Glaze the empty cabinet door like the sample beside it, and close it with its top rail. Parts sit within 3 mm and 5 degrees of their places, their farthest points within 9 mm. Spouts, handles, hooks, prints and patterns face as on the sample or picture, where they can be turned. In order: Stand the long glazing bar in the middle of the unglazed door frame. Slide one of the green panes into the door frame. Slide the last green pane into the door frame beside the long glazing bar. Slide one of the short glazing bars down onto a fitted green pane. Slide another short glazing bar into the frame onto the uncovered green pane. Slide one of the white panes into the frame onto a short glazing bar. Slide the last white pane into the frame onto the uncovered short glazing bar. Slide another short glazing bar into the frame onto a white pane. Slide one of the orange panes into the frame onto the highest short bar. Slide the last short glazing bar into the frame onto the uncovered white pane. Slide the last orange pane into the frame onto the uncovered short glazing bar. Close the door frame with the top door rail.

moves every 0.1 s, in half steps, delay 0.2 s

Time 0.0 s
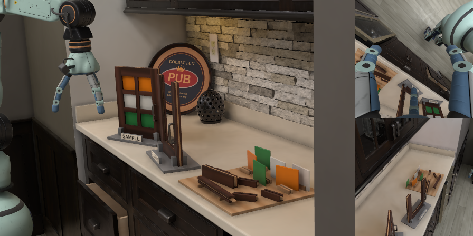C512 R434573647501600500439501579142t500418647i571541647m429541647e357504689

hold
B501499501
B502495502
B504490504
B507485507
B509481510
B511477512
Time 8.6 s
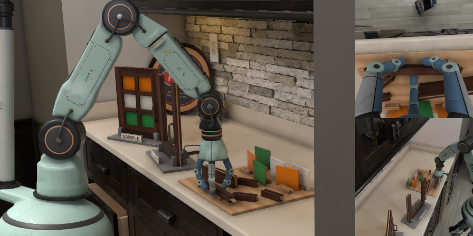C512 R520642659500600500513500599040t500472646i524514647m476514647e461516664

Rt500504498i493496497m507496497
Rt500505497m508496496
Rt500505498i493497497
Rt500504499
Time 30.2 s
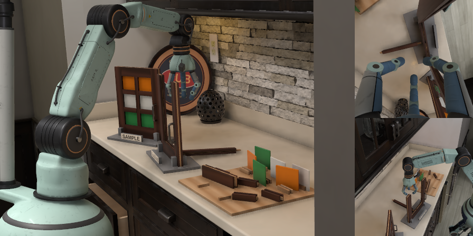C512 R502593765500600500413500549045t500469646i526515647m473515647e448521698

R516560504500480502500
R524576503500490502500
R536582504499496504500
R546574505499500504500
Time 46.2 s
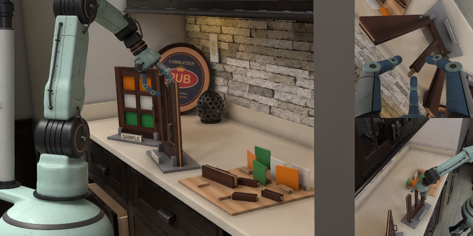C512 R486581759552586497448534578058t500463647i532518647m468518647e427508680

R502502500510532517500
R504502501510530517500
R503502503510532519500
R503502503508532518500
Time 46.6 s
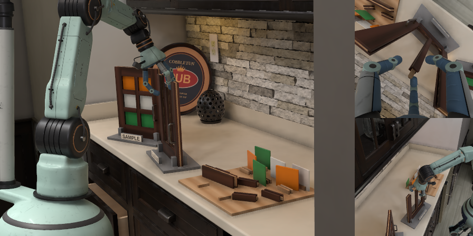C512 R486582759539592493465522591058t500463647i532518647m468518647e430509684

R502502500509532516500
R502502500510532517500
R502502500510532517500
R504502501510532517500
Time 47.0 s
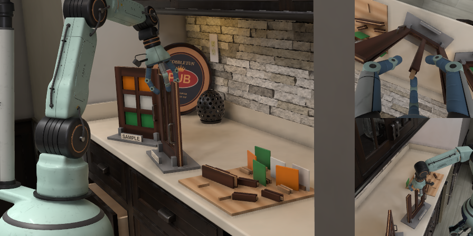C512 R487582759524597492485512598058t500463647i532518647m468518647e433511687

R504502501510532517500
R502504500510530519500
R502504500508530518500
R502502500507524514500
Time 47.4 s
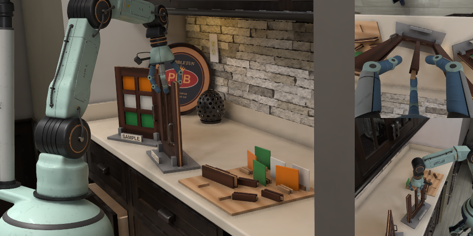C512 R487583760510599496509503600058t500463647i532518647m468518647e436512688

R502500500505512505500
hold
R500500500500500500500
R500500500
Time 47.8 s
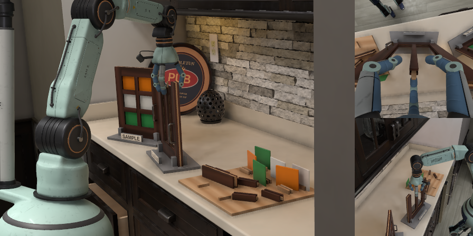C512 R487583760500600500525500597058t500463647i532518647m468518647e438513688

hold
hold
hold
R502530500
R505560503
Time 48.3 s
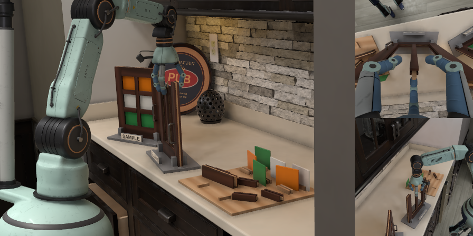C512 R487583760500600500525500597058t500463647i532518647m468518647e438513688

R507572504
R508566502
R504552501
R500534500
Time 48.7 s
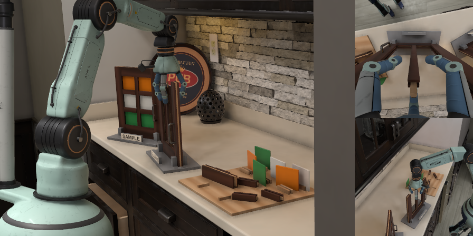C512 R488594760500600500525500597058t500463647i532518647m468518647e439514690

R500526500
R500530500
R500528500
R500530500
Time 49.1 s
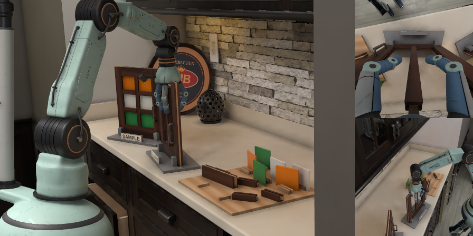C512 R488601760500600500525499597058t500463647i532518647m468518647e441515692

R500528500
R498522500
R498514500
R498500500
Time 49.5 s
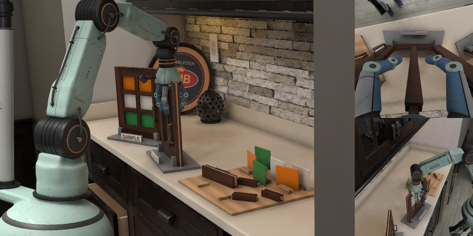C512 R488601760500600501525499597058t500463647i532518647m468518647e441515692

R498474501
R500444502
R500416500
R500400500
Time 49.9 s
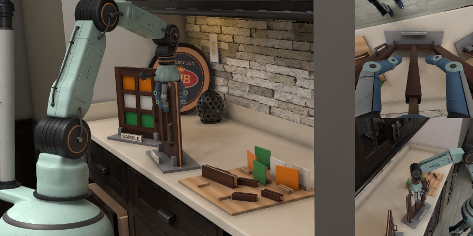C512 R488598760500600500525500597058t500463647i532518647m468518647e440515691

R500396500
R501402502
R500438500
R500478500
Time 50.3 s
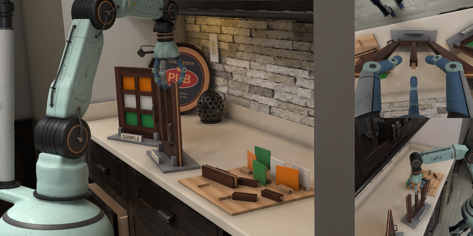C512 R488576760500600500525499597058t500463647i532518647m468518647e438513689

hold
hold
hold
hold
hold
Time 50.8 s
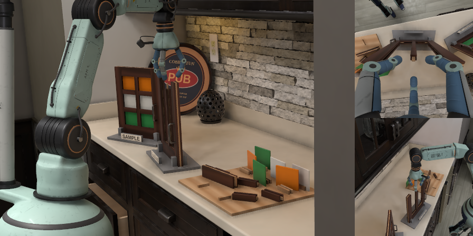C512 R488571760500600500525500597058t500463647i532518647m468518647e438513689

R486498464503500488500t500513500i489494500m510494500
R476494425505498477500
R484482402507498477500t500511500i490494500m511494500
R509480399504498482500t500506498i492496497m508496498
R540484409503500488500t500502500i498499500m503498500
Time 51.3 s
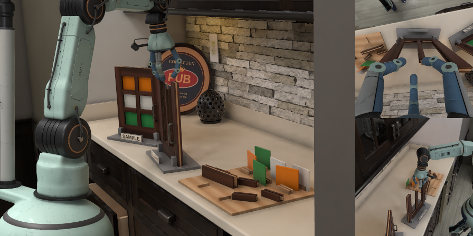C512 R485570750511599503524494597038t500474647i524513647m475514647e432508679

R560488418500500490500
R571494426500498490500
R576502431500498492500
R583512435501500494500
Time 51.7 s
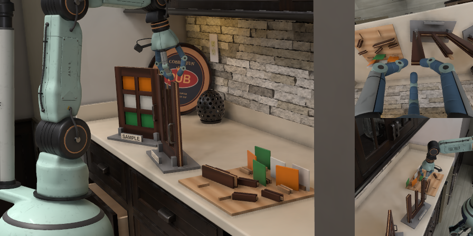C512 R495567731520598506522490597030t500477647i520512647m480511646e422504665

R583522441501500494500
R583532443
R581538443499500498500
R578546446499498498500
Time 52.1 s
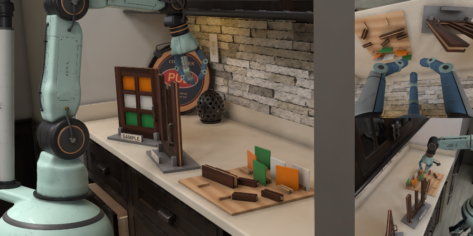C512 R512570717524597507521487597030t500477647i520512647m480511647e423504666

R576554448498498500500
R571560449
R567564452498500501500
R562570453497498503500
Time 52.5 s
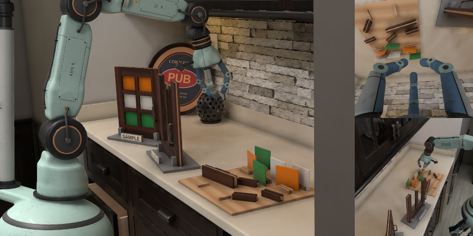C512 R529580705524597507520488597030t500477647i520512647m480511647e432506669

R560574452499498506500
R556576453498500508500
R552580455496500509500
R549582456495498511500
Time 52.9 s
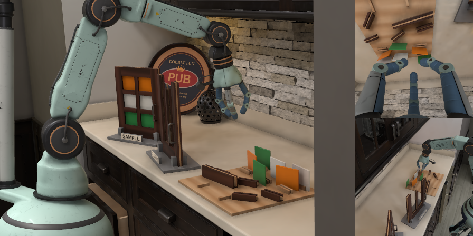C512 R542596694520598506519490598030t500477647i520512647m480511647e446511671

R545580457495498513500
R534566467495500513500
R524552475495500513500
R519544480497500514500
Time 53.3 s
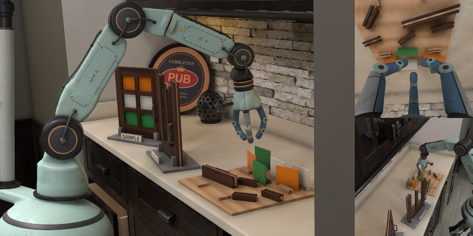C512 R552613685510599503519495598030t500477647i520512647m480511647e463519671

R519540482497500514500
R513524489
hold
R498500500
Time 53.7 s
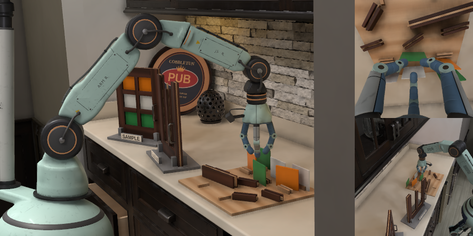C512 R556622680500600500519500598030t500477647i520512647m480511647e475528671

hold
hold
hold
hold
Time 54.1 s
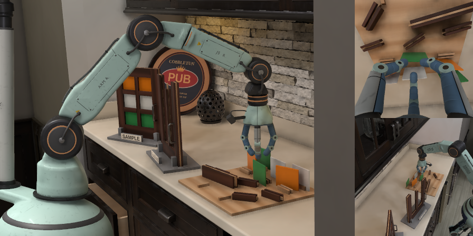C512 R556623680500600500519500598030t500477647i520512647m480511647e476529671

R498512501
R495526503500498500500
R496532501
R498530501
